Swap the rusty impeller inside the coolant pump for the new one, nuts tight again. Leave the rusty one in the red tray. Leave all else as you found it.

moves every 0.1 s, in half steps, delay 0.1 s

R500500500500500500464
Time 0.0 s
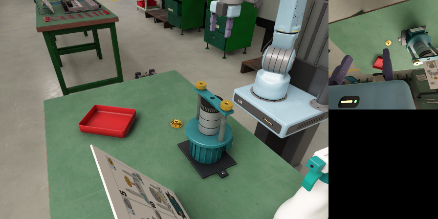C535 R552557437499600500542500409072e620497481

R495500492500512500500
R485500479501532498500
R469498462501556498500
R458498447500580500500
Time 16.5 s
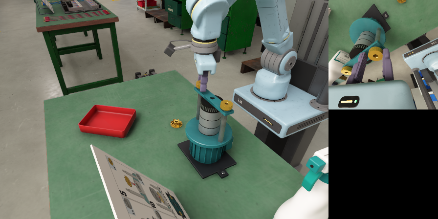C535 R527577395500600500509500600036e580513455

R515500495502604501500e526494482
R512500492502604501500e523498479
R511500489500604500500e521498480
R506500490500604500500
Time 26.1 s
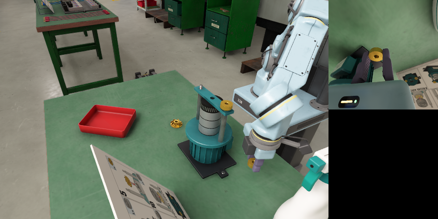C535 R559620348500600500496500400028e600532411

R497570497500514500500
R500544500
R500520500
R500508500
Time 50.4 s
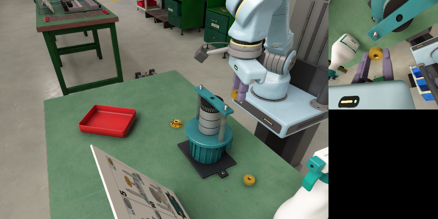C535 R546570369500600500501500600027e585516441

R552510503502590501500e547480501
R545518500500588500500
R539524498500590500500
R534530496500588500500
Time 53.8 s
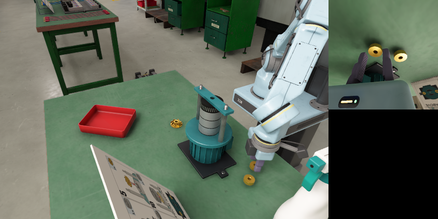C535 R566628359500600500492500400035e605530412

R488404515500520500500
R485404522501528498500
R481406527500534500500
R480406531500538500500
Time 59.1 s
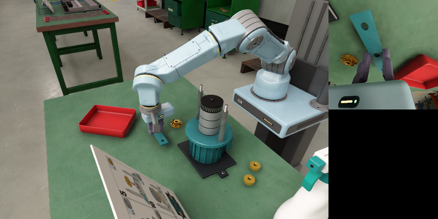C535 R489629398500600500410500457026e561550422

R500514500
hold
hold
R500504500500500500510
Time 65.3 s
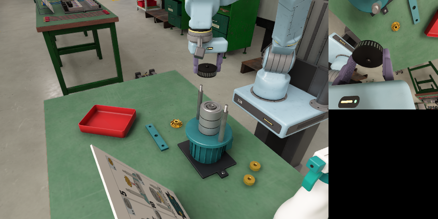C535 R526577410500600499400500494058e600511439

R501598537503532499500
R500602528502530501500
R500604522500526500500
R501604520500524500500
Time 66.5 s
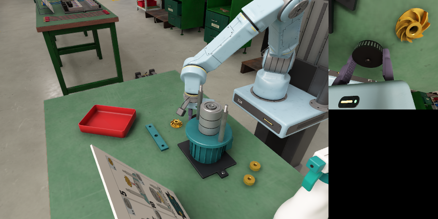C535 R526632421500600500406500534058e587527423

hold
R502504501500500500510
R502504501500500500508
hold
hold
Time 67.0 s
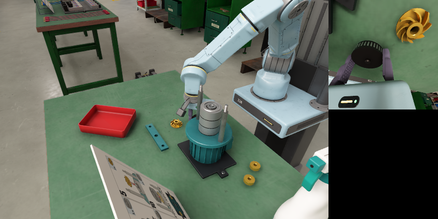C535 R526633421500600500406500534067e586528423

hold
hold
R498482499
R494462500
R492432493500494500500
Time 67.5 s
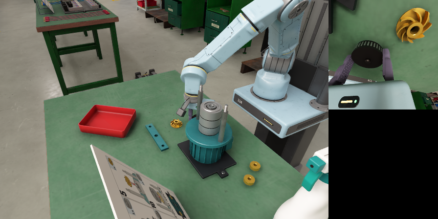C535 R526632421500600500406500534066e587527423

R492412482500488500500
R487402467500482500500
R481404454500474500500
R479408445500468500500
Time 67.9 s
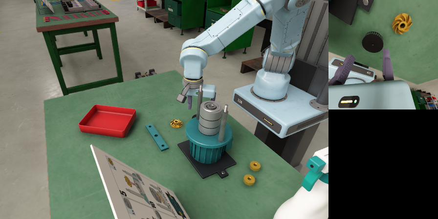C535 R524614417500600499403500526066e592521428

R479410438500464500500
R481416433500462500500
R486420426500460500500
R493428418500460500500
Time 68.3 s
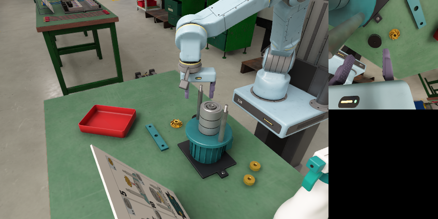C535 R519594404500600500400500500066e593519430

R503440409500458500500
R520462403500458500500
R532486405500464500500
R530512428500474500500
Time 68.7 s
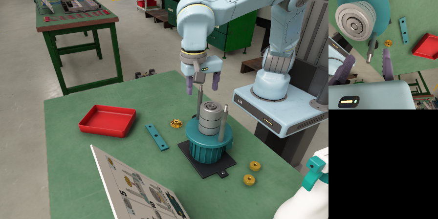C535 R521581386500600500405500470066e590522427

R519524456500484500500
R510518480500492500500
hold
hold
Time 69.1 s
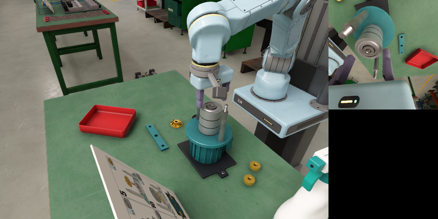C535 R525584375500600501410500457066e591526422

hold
R498516499
R500530500
R502532501
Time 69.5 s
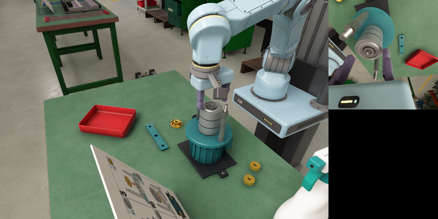C535 R525585375500600500410500457066e591526422

R505522504
R503512503
R502504501
hold
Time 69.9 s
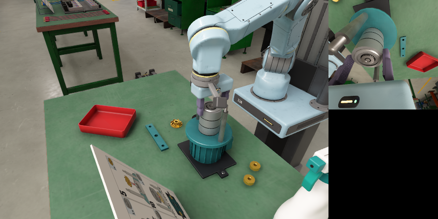C535 R526590375500600500410500457066e591526421

R500500500500500500460
R500500500500500500460
R500500500500500500460
R500500500500500500460
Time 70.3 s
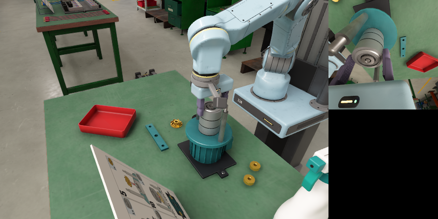C535 R526590375500600500410500457058e592526421

R500500500500500500490
R500500500500500500490
R500500500500500500490
hold
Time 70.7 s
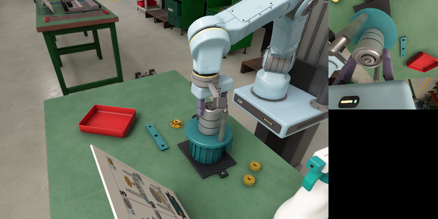C535 R526590375500600500410500457058e592526421

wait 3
R500482500
R500462500
R499448502
R499442504
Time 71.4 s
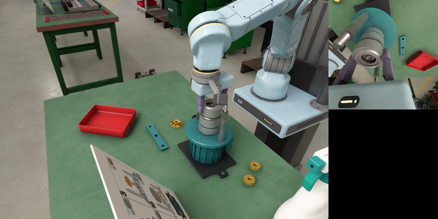C535 R526586375500600500410500457057e592526422

R497426514
R493414529
R485428556
R475448581e501470541
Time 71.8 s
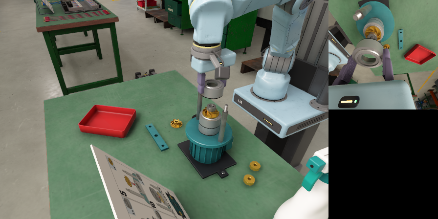C535 R525571378500600500410500457057e591523426

R472474594
R472496601
R471514602500500500500
R474528599
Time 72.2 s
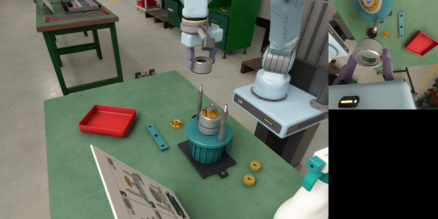C535 R519565398500600500410500457057e591516436

R476544591
R477560581
R482576570
R487586557
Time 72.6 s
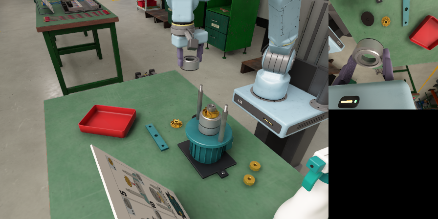C535 R514574418500600500410500457057e590512444

R490594543
R491600533
R493602525
R493602523
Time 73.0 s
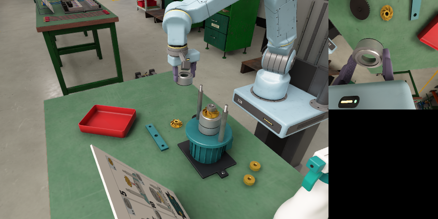C535 R511595428500600500410500457057e586514443

R497602520
R498604516
R498594510
R500580504e468536477
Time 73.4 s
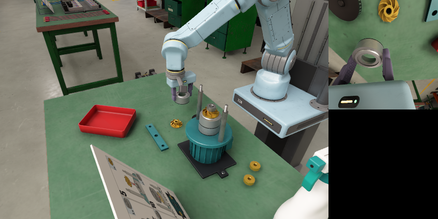C535 R510618432500600500410500457057e577521439

R501556503
R500532500
R500512500
hold
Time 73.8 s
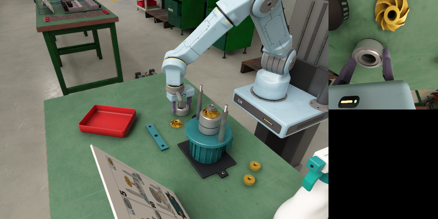C535 R510631433500600500410500457057e572527436

hold
R500504500498500499510
R500504500498500499509
hold
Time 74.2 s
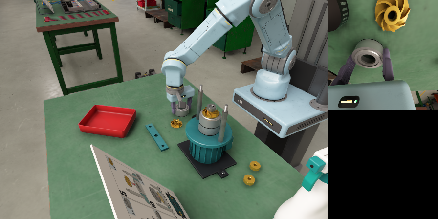C535 R510631433500600500410500457065e572527436

hold
hold
hold
R498484499
R495464496500502500500
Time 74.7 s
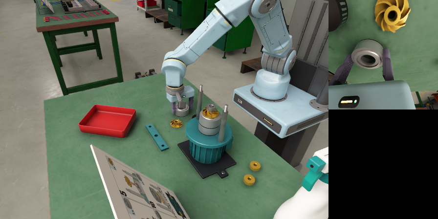C535 R510631433500600499410500457067e571527436

R498434493500508500500
R502410488502518501464
R511398478502534501500
R514398469500550500500
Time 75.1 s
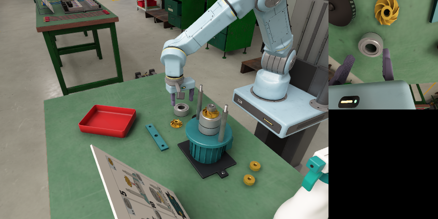C535 R509618431500600500407500463065e577522438

R517402462500560500500
R518402458500568500500
R520404454501572498500
R521406450501574498500
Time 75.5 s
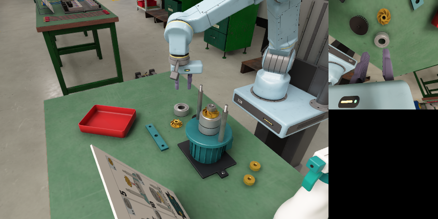C535 R513596424500600500400500505031e589517436

R526414439500576500500
R529424430500580500500
R535440419500582500500
R539456410502582501500
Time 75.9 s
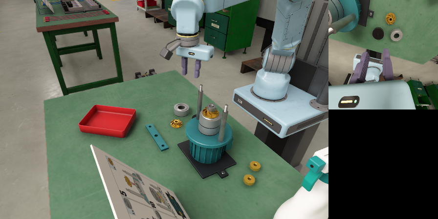C535 R519577411500600499419500558031e597517431

R544476401503578499500
R542498403501572498500
R536526417500560500500
R528548438500544500500
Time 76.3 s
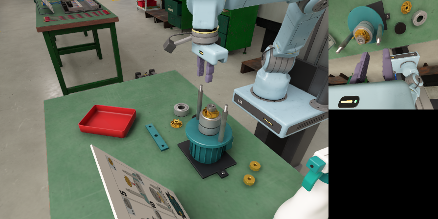C535 R528571391500600500465500594031e604523419

R516554465500526500500e521538457
R506550485
R501530496499502502500
hold
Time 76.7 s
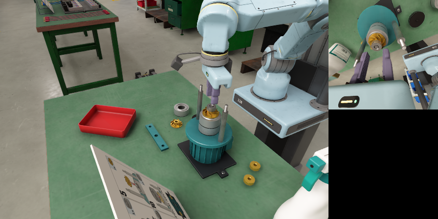C535 R532582382500600500486500599031e608531410

R500500500500500500500
R500500500
R500502500
R502512501
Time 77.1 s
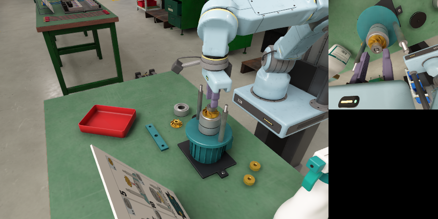C535 R532583382500600500487500599031e609532409

R503522499
R502524494
R500518494
R501510496
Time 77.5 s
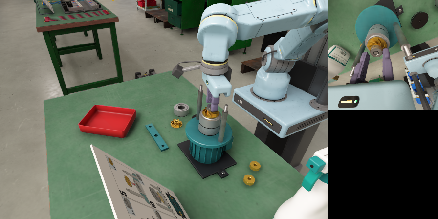C535 R532586382500600500487500599031e609533408

R501504498
hold
R501500498500500500469
hold
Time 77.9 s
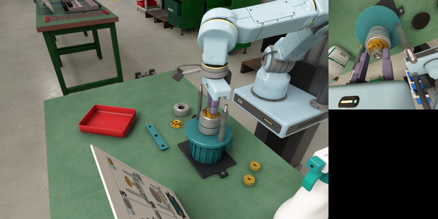C535 R532588381500600500487500599031e609534408

hold
hold
hold
hold
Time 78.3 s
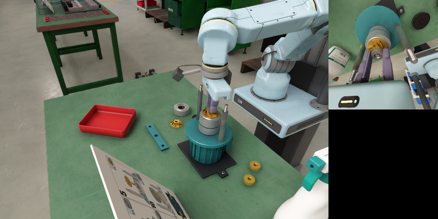C535 R532588381500600500487500599024e609534408

hold
hold
R498500499498468499500
R494500498498436499500
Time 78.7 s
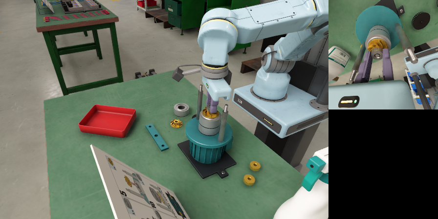C535 R532588381500600500484500599023e609534408

R491500495498410499500
R492500493498392499500
R493500491498386499500
R495500490498386499500
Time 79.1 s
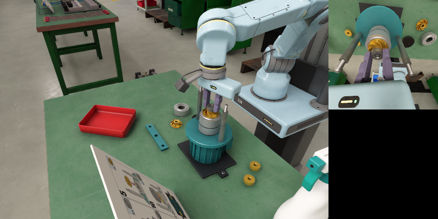C535 R530588380500600500424500565023e605529413

R498500489499386497500
R501500487499386497500
R502500488499386497500
R505500487499386497500
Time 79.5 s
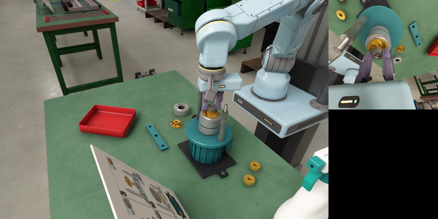C535 R530588378500600500401500485023e599525420

R508500490499388497500
R510500491499386497500
R511500494500386500500
R513500494500388500500
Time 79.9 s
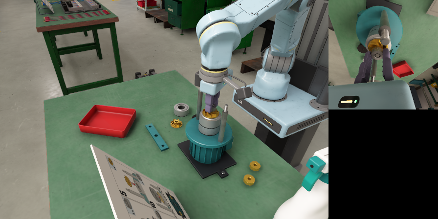C535 R531588376500600500446500416023e594522425

R514500497498388499500
R513500499499386497500
R512500502499386497500e490492520
R511500504498388499500
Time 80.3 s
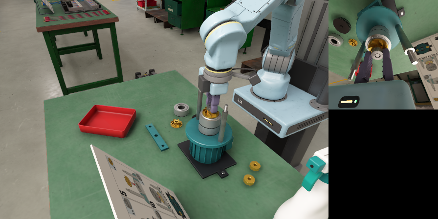C535 R533588375500600500529500404023e591520430

R510500506498388499500
R510500508498388499500
R507500509498388499500
R505500510498390499500
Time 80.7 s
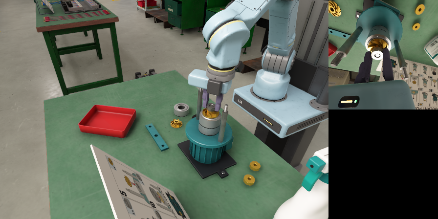C535 R535587377500600500591500458023e589518435

R503500510499392497500
R501500509499392497500
R499500508498392499500
R497500507498390499500
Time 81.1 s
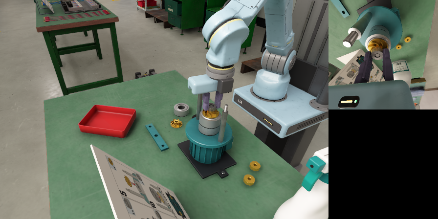C535 R535587379500600500593500537023e585516441

R495500507499392497500
R494500504499394497500
R493500502498396499500
R493500502498396499500
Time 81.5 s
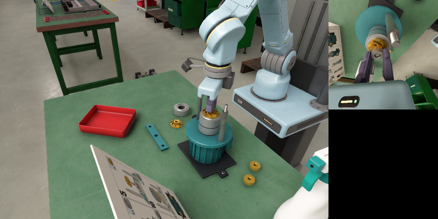C535 R534587381500600500538500592023e581517445

R492500499498400499500
R494500498499414497500
R497500497499434497510
R498500499499466497507
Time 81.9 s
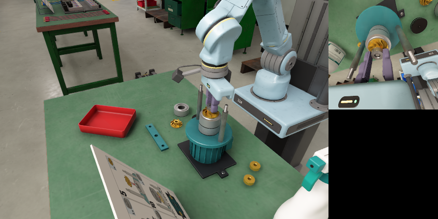C535 R531587381500600500471500596023e576518447

R502500501500502500500
R506500502500540500500
R509500504501570498500e523490492
R512502502501592498500
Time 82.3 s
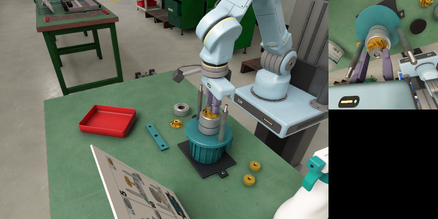C535 R532587381500600500480500598031e576518448

R513502501500602500500
R511500498500602500500
R510500495502602501500
R510500491502604501500
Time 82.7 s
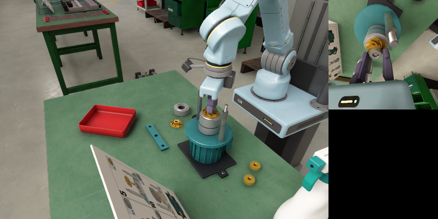C535 R535587381500600500552500585031e581516445

R508500490500604500500
R504500489500606500500
R503500486502606501500
R501500485502608501500
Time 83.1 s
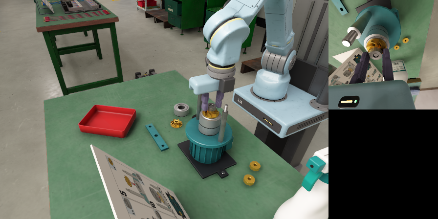C535 R536587379500600499597500523031e585516441

R499500487502608501500
R494500487500610500500
R494502487500612500500
R491502490503614499500
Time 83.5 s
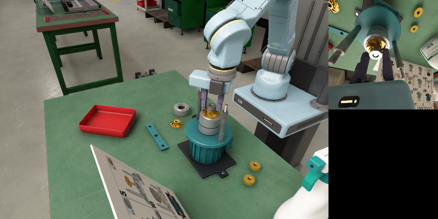C535 R536587376500600499583500445031e588517436

R488500491503614499500
R485500494500614500500
R486500497500612500500e515514472
R485500501502614501500
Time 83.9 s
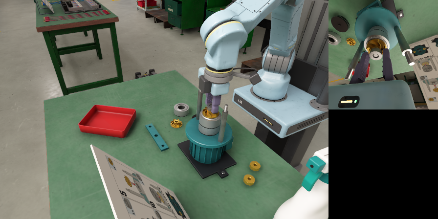C535 R533587374500600499513499401031e590520430

R486500503502614501500
R486500508500614500500
R487500510500614500500
R492502510502612501500
